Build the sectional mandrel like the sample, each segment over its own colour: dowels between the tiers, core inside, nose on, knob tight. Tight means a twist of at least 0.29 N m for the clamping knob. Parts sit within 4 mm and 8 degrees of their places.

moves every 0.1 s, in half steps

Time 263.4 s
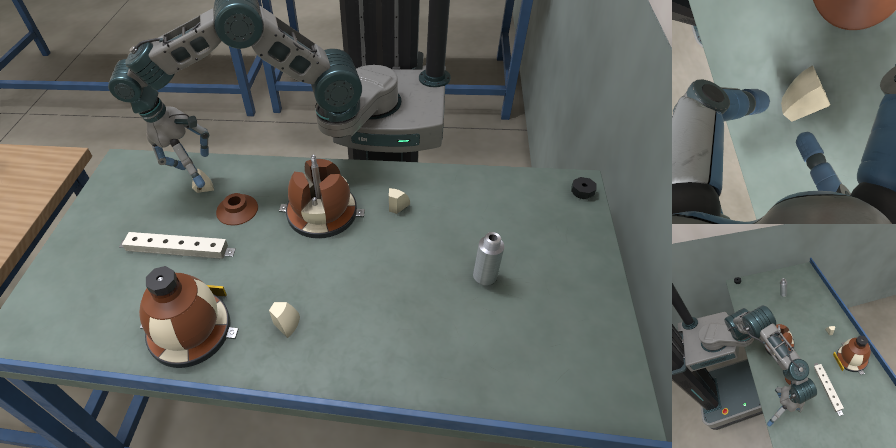C548 R388714504524596510412526461044t500468658i624500638m500531658r376500638e439624506

hold
hold
hold
hold
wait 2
R500510500
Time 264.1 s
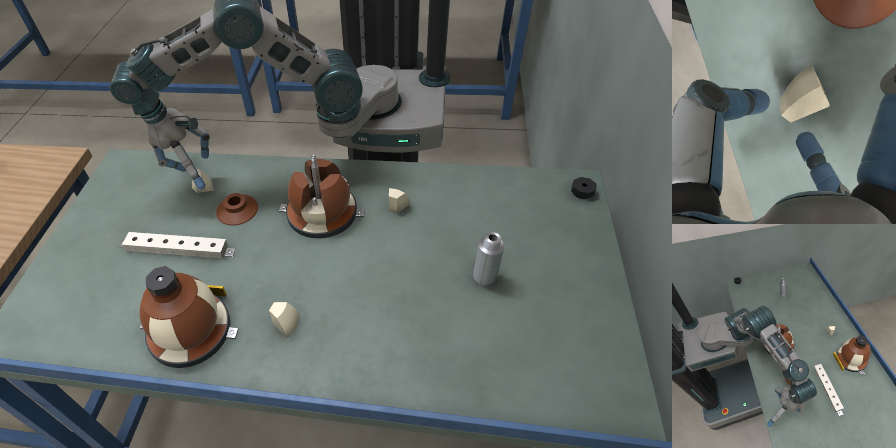C548 R388715504524597510412526460044t500468658i624500638m500531658r376500638e439624506

R500520500
R500532500
R500538500
R500542500501498502500
R501540502
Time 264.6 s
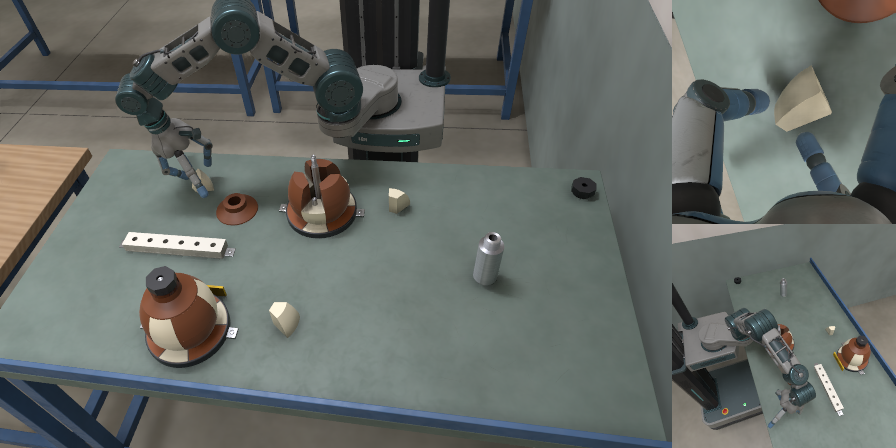C548 R388723504524597511412526460044t500468658i624500638m500531658r376500638e437627505

R501532502
R500524500
hold
hold
hold
R500502500t500506500m500495500
